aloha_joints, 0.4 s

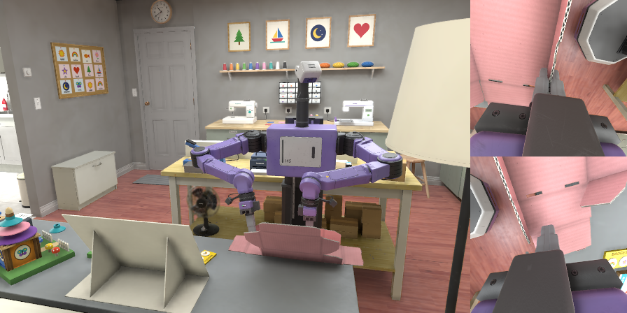R joints 74 55 94 112 -86 -79 -7, 512 -159 828, 26 22 -94, 97 -6 25, 0. L joints 85 30 84 99 -66 -99 10, 478 67 824, 0 -1 -100, -100 -1 0, 7. Torso joints 691. Base. Camera 1760 115 1465, -94 -25 -25, -26 97 -2
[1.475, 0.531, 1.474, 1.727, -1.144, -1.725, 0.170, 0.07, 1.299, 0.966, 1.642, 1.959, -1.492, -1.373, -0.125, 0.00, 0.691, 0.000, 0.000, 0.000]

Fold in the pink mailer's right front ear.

[1.474, 0.523, 1.469, 1.716, -1.144, -1.730, 0.171, 0.00, 1.304, 1.052, 1.609, 2.085, -1.384, -1.422, -0.108, 0.00, 0.692, 0.000, 0.000, 0.000]
